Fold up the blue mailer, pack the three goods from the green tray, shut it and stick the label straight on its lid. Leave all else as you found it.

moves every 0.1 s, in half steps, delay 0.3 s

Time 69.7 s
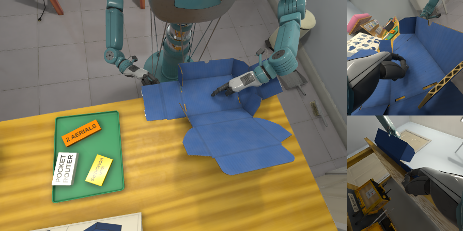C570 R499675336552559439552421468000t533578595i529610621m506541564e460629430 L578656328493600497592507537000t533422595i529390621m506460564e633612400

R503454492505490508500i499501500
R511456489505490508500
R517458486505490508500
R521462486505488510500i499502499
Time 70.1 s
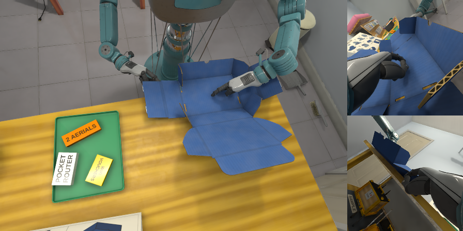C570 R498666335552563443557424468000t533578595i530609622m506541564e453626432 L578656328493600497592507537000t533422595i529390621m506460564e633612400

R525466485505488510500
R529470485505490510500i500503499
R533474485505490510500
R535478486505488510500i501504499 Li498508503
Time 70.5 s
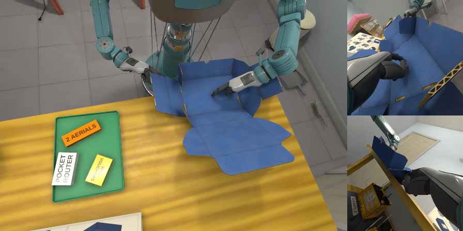C570 R501658333552568449564429471000t533578595i528608622m506541564e444623429 L578656328493600497592507537000t533422595i529390621m506460564e633612400

R533482487503490508500
R519490492501494506500e483490470
R508498497500498502500i501504498e491494487
hold
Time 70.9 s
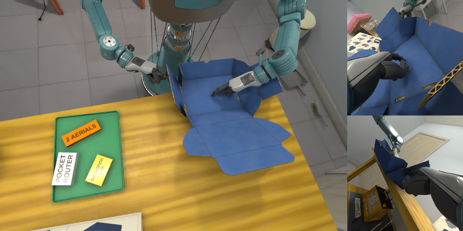C570 R507652331551574456571435474000t533578595i528609622m506541564e436620420 L578656328493600497592507537000t533422595i529390621m506460564e633612400

hold
R515496492503494508500 Li498507502
R529490489506490515500
R535490488506488521500
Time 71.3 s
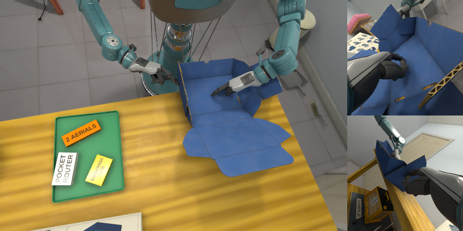C570 R509651330550575457573437475000t533578595i528610621m506541564e434618416 L578656328493600497592507537000t533422595i529390622m506460564e634612400

R531494493506488521500i501502499
R518496496504492516500
R504500500502498504500
R486508503499506486500
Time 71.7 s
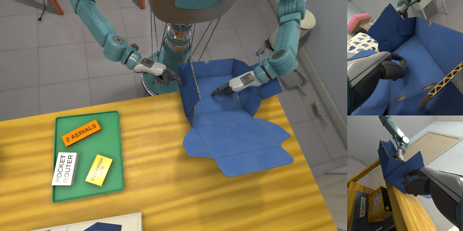C570 R514650329545581462580445478000t533578595i529611621m506541564e430614406 L578656328493600497592507537000t533422595i529390621m506460564e633612400

R468514505493514475500
R455518511491518475500
R451520513494516481500 Li499507503
R453526515494516485500i501500500
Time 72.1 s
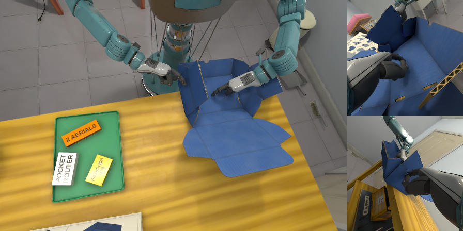C570 R515649329544582464582447479000t533578595i528610621m506541564e429613404 L578656328493600497593507537000t533422595i529390621m506460564e633612400

R455532517495516486500
R464530520495512490500i500499501
R474520521497506494500i500498501 Li498507502
R477500529505494506500i499498501
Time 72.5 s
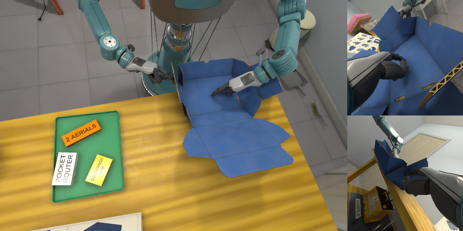C570 R506653331552573455570434473000t533578595i529612620m506541564e435619420 L578656328493600497592507537000t533422595i529390621m506460564e634612400

R476480539512484515500
R476470543516478520500e412430485
R478466540516478520500e413420473
R486456524518482522500
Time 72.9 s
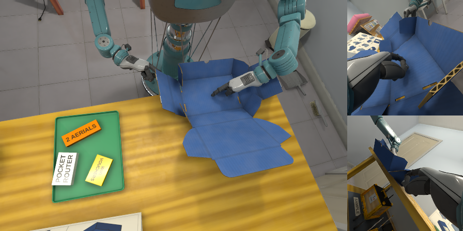C570 R500656336552570452567431471000t533578595i529610621m506541564e439620429 L578656328493600497592507537000t533422595i529390621m506460564e634613400

R492448505519486524500
R495442494519488524500
R497440492519488524500
R499440492519488526500
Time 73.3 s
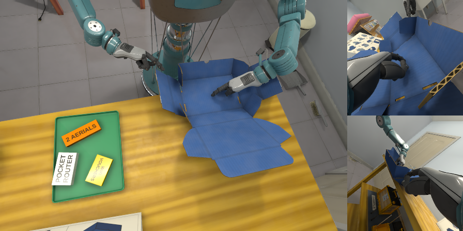C570 R495649345546583468580446475000t533578595i529610622m506541564e420603424 L578656328493600497592507537000t533422595i529390621m506460564e633612400

R499440492519488526500
R501442492519488526500 Li498508502
R501446492516490522500
R501466494512494515500e507436455
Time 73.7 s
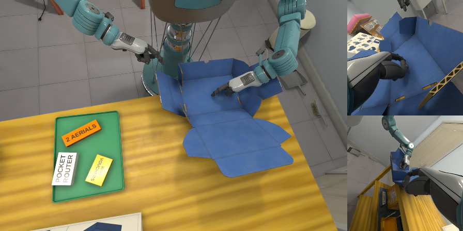C570 R494637345532593484591465477000t533578595i529610622m506541564e408580404 L578656328493600497592507537000t533422595i529390621m506460564e633612400

R500488496e504474481 Li498508503
Re502496496 Li498509503
hold
L504512502
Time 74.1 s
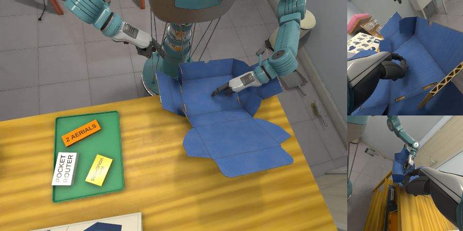C570 R493626344517598496596482480000t533578595i529610622m506541564e408561390 L578656328493600497592507537000t533422595i529390621m506460564e633612400

L504496502
L504474502i499509503
L505438506
L505406510i501498500
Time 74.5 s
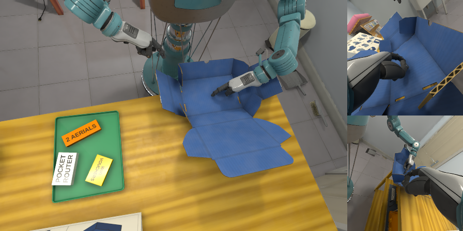C570 R493626344517598497596483480000t533578595i529610622m506541564e409560390 L578656328493600497592507537000t533422595i528390621m506460564e633613400

L510394515i501493498
L514396523i501493498
L523402530i501495498
L528412533
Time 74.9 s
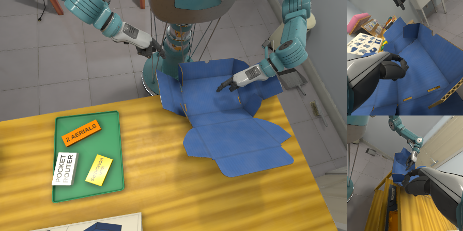C570 R493626344517598497596483480000t533578595i529610622m506541564e409561390 L579644329497600498593504538000t533422595i528398624m506460564e637609398

L521446524
L507482509
R500500500
hold
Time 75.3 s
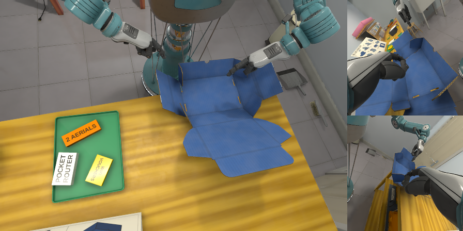C570 R493626344517598497596483480000t533578595i529610622m506541564e409561390 L583624335497600498592504538000t533422595i529390621m506460564e644602398

hold
Lt499506508i499501501m500501505
Lt497527523i496502502m500500523
Lt490561531i494503502m499474552
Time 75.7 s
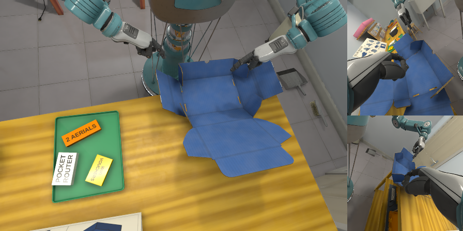C570 R493626344517598497596483480000t533578595i529610622m506541564e408561390 L584621336497600498593503538000t533422595i529390621m506460564e645602398

Lt486572522i494504502m499441554
Lt486559507m499442535
Lt490538496m500462509
Lm500480500
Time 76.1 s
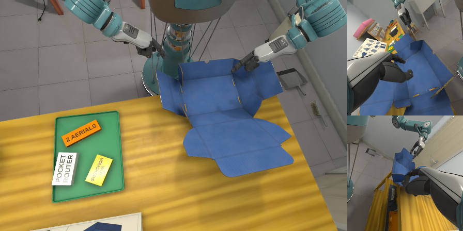C570 R493626344517598497596483480000t533578595i529610622m506541564e408561390 L584621336497600498593503538024t528461624i524392623m505451605e645602398

hold
hold
hold
hold
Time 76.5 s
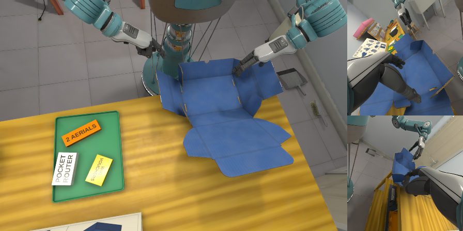C570 R493626344517598497596483480000t533578595i529610622m506541564e408561390 L584621336497600498593503538096t515511624i522394624m504397626e645602398

Rt500500501
Rt499489513i498499501m500498509
Rt495464528i496498502m499505535
Rt490438529i494497502m499531554
Rt487431517i494496502m499565549
Rt487445503m499559526
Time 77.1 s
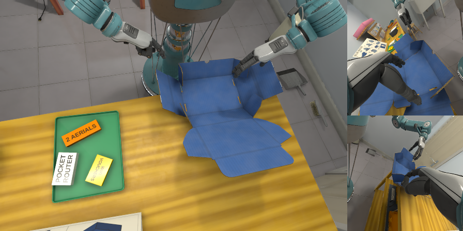C570 R493626344517598497596483480000t532572602i528610622m506539570e408561390 L584621336497600498593503538096t515512623i522395624m504393626e645602398

Rt491467496m499536505
Rt495484496m500513499
hold
hold
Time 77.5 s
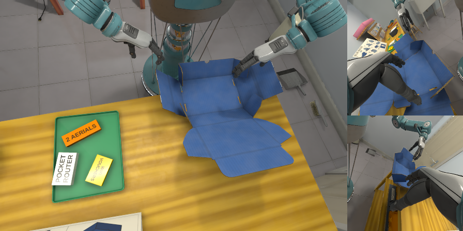C570 R493626344517598497596483480089t518498626i521606624m504598626e408561390 L584621336497600498593503538096t515512623i522395624m504393626e645602398

Rt500499500m500501500
hold
hold
hold
hold
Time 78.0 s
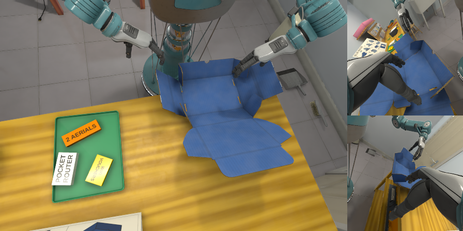C570 R493626344517598497596483480096t515488623i521605624m504606625e408561390 L584621336497600498593503538096t515512623i522395624m504393626e645602398

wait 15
R519496486512512499500t500504501i500498501m500498500e521434448 L518500500511486505500t500493502i499507502m500503500
R541494472524526498500t500509501i500492501m500492500e545402407 L534498502519472510500t500487501i499513501m500509499
R558492462532534497500t500513501i500489501m500488500e562412399 L546500501524464514500t500485501i500515501m500512500
R564490459534536494500t500512501i500488500m500488500 L548498501526460513500t500489500i500511500m500512500
R562490457536540494500i500489500m500488500 L546500497528458515500t500495500i500504500m500512500
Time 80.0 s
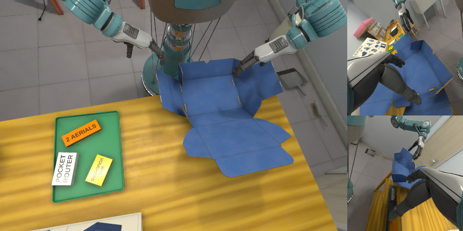C570 R494626343518598499596483477096t515489623i521605624m504606625e410556386 L585621336496600501591504541096t515511623i521396624m504394626e645602398

R566488455538540494500i500496500m500495500 L545500487528458515500t500495500i500504500m500505500
R563488451538540496500t500502498i500496500m500495500 L540502478528458515500m500505500
R557488446536540496500t500497500m500498500 L533500470526458513500t500496500m500501500
R542492439536540494500t501511500i500489499m500493499 L525502465526458513500t500488500i500507500m500504500
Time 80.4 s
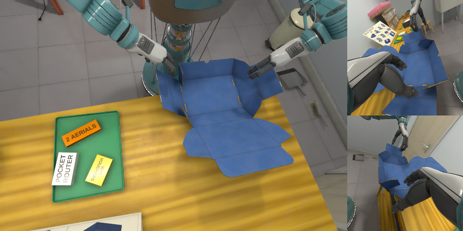C570 R507624335523596518585490449072t515504626i521590625m504591625e424540366 L594621337483597516575502566070t515496625i521412626m504409625e649601403

R525496431536540494500t500503500i500499500m500498500 L518504460528458515500t500499500i500501500m500501500
R510502427536540494500t500500499 L514508458528458515500t500502500i500499500m500501500
R506510425536540496500t500499499i500501500m500501500e523534473 L512512457528458513500
R508518427536540496500i500501500m500501500e527540473 L508516457526458513500e491494489
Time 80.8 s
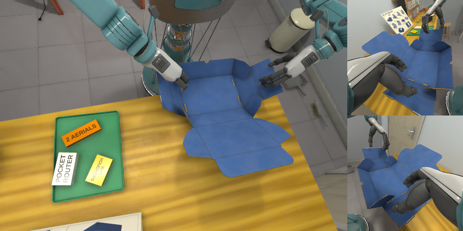C570 R520621324533587536567505426065t515505625i521584625m504586625e437537355 L601621331466590527552494585060t515490625i521416625m505413625e649601403

R513526428536540496500t500501500e541536470 L504518457526458515500e482502480
R515530432536540496500e559518466 L504520457528458515500
R511520455522528498500e548500477 L501522456528458513500
R506508481508512499500 L500516466519468510500
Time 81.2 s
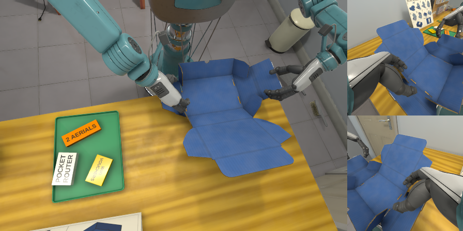C570 R522622309548575546544525414062t515508624i521584625m504585625e443544349 L603623323447579531525480595061t515491625i521415625m505414625e646600399

L498508484509484505500
hold
R500500500498500500500 L500500500
hold
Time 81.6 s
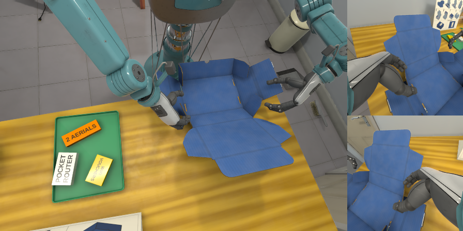C570 R525626299559565548527540412063t515508624i521585625m504585625e451546344 L603626314431567528502463593061t515491625i521415625m505414625e642601394

hold
hold
hold
R498498502
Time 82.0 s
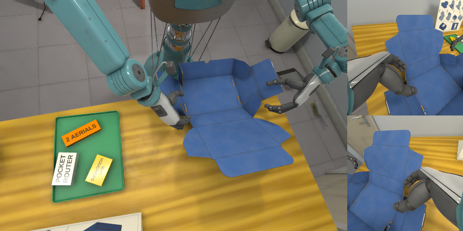C570 R525626299559565547527540412063t515508624i521585625m504585625e451546344 L602626313430566527500462593061t515491625i521415625m505414625e642601394

hold
R500500502
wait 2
R485464514502502500500e473476515
R467432530506506499500e447458536
R442430538506506499500e421468552
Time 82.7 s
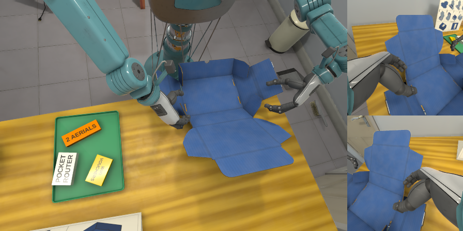C570 R525626300559565547527539412063t515508624i521585625m504585625e451546344 L602626313430567527500463593061t515491625i521415625m505414625e642601394

R422452542506506499500
R410466540508506499500
R408472540508506499500
R408474542508504499500
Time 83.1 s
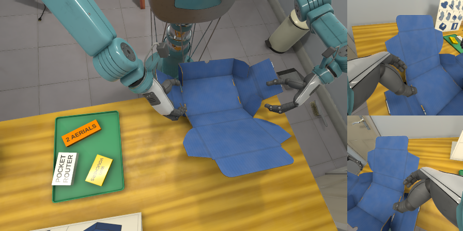C570 R519616305561564547524542412063t515508624i521585625m504585625e441540351 L602626313430567527500463593061t515491625i521415625m505414625e642600394

R414476539506504499500
R444486524504502500500
hold
hold
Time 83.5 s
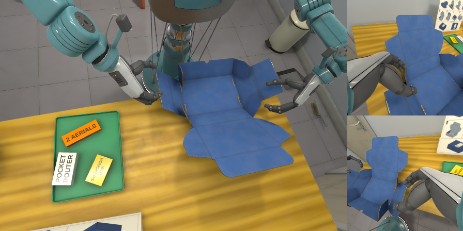C570 R500609314564561547520546413063t515508624i521585625m504585625e425539365 L602626313430566527500463593061t515491625i521415625m505414625e642600394

hold
hold
R496498500
R488496499500502500500
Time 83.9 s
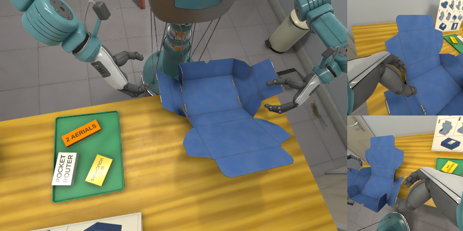C570 R493607317564560547519547414063t515508624i521585625m504585625e420540371 L602627313430567527500463593061t515491625i521415625m505414625e642600394

R474490499498504500500
R460488500498506500500
R452486503498506500500
R446488506498508500500
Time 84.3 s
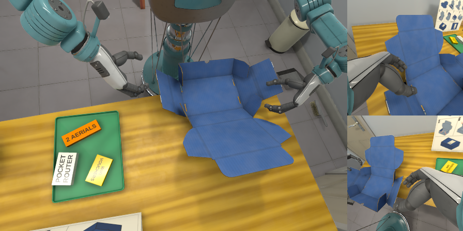C570 R492607317564560547519547414063t515508624i521585625m504585625e419540372 L602627313430567527500463593061t515491625i521415625m505414625e642600394

R443490508498508500500
R443496510500508500500
R451502511500508498500
R461510512502506498500
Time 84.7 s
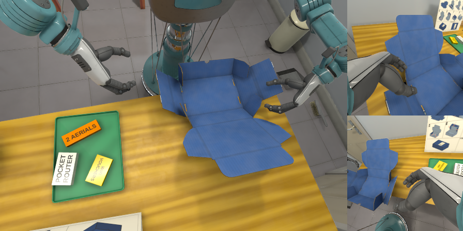C570 R482604317567561543515546412063t515508624i521585625m504585625e414544380 L602626313430567527500463593061t515491625i521415625m505414625e642600394

R477518510504504498500e493592529
R493522507504502496500e505598512
R512524501504500496500e518604498
R528522495504498498500e529596485
